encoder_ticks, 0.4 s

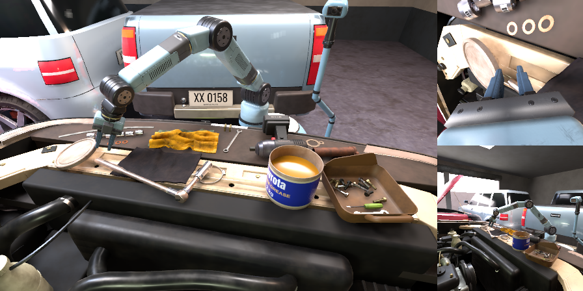R joints -16 39 -7 71 -13 49 -50, 1006 134 48, 40 -16 -90, -84 33 -43, 30. Camera 1042 972 562, -44 -68 -59, -84 55 -1
1860,2490,1971,2860,1904,2605,1478,30

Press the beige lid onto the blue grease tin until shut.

1750,2464,1831,2956,1764,2397,1631,32
